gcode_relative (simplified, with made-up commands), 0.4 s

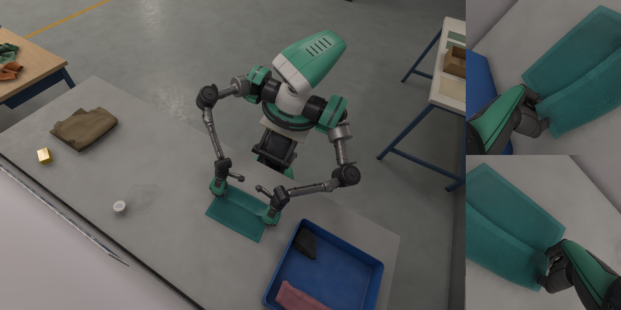R 534 -106 38, -44 0 -90, 90 1 -44, 15, tips 15 32 124, 21 62 126, 4 62 125, -13 62 122, -28 64 110. L 534 152 32, -43 0 -90, -90 -1 43, 9, tips 14 -34 123, 21 -57 124, 4 -59 125, -13 -57 122, -28 -60 109. Base. Camera 1018 168 1161, -51 -25 -82, -50 86 5

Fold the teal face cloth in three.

T1 G91 G1 X6.5 Y-0.5 Z-3.1 A0.0 B-12.4 C0.0 S23.3
T1 M100 (thumb) 0.2 -4.5 0.2
T1 M100 (index) 0.0 4.9 0.2
T1 M100 (middle) 0.0 4.6 0.1
T1 M100 (ring) 0.0 5.4 0.0
T1 M100 (little) 0.0 4.1 0.0
T2 G91 G1 X6.4 Y0.0 Z-2.6 A0.0 B-12.1 C-0.1 S22.6
T2 M100 (thumb) 1.1 4.2 0.7
T2 M100 (index) 0.0 -6.5 0.8
T2 M100 (middle) 0.0 -5.2 0.1
T2 M100 (ring) 0.0 -7.0 0.0
T2 M100 (little) 0.1 -6.5 0.0
